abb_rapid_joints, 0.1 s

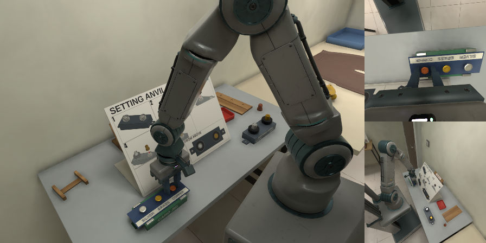R joints -40 26 -14 134 17 22 23, 376 167 42, 0 0 -100, 19 98 0, 28. Torso joints 549. Base. Camera 38 530 647, 51 -63 -59, -79 -61 -2
MoveAbsJ [-40.4,25.7,-14.2,133.6,16.5,22.2,23.1], vmax, fine, tool0;
g_MoveTo 28.4;
Set_torso [548.9];
Set_base [0.0,0.0,0.0];

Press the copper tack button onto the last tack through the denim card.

MoveAbsJ [-40.6,25.2,-14.5,133.6,16.3,22.6,23.2], vmax, fine, tool0;
Set_base [-0.1,0.0,0.0];
